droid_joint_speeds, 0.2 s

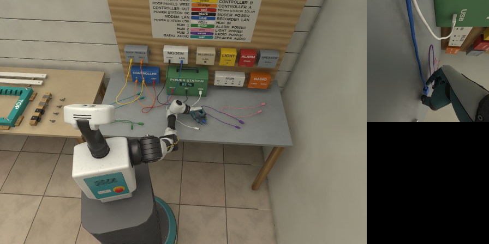R joints 30 18 48 -46 -81 36, 432 -559 831, -61 -48 -63, 60 -80 2, 15, tips 13 26 124, 15 68 125, 6 43 74, -10 40 66, -21 39 59. Torso joints 373. Base. Camera -535 -200 2168, 59 -14 -80, -21 -98 1

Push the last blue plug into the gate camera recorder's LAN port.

[0.00, 0.00, -0.01, 0.00, 0.00, 0.00, 1.00, 0.005, 0.059, -0.015, 0.007, -0.055, -0.015, 0.000, 0.000, -0.016, 0.000, 0.000, -0.016, -0.001, 0.001, -0.009, 0.000, 0.000, 0.000, 0.00]
